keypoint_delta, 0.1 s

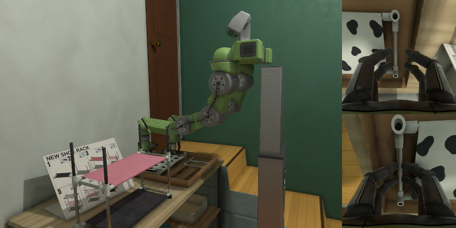R 13 560 1855, 1 100 2, -46 2 -89, 4, tips 18 -8 145, 18 12 145, -18 12 145, -18 -8 145. L -173 513 1496, -2 100 -3, -46 -3 -89, 23, tips 18 20 146, 18 -20 147, -18 -20 146, -18 20 146. Base. Camera 1373, 0 14 99, 100 3 0

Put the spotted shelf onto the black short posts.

R503492506499500498503500506t500533477i500456466m500455465r500543465 L501500500497499496501499504t500500500i500500500m500500500r500500501 B500500500
